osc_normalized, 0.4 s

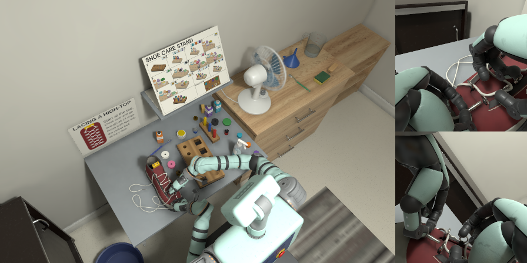R 474 72 94, 11 35 -93, 1 94 35, 7, tips 14 26 90, 15 53 92, 6 36 62. L 442 75 65, 65 -28 -70, -28 -95 12, 0, tips 15 -31 90, 16 -43 92, 6 -37 55. Base. Camera -18 365 1505, 42 -36 -83, -62 -78 3

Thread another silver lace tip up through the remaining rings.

[0.002, 0.001, -0.008, -0.086, 0.022, -0.044, 0.84, 0.000, 0.000, 0.000, 0.000, 0.000, 0.000, 0.000, 0.000, 0.000, 0.026, 0.003, -0.002, -0.024, -0.030, 0.031, 1.00, 0.000, 0.000, 0.000, 0.000, 0.000, 0.000, 0.000, 0.000, 0.000, 0.000, 0.000, 0.000]
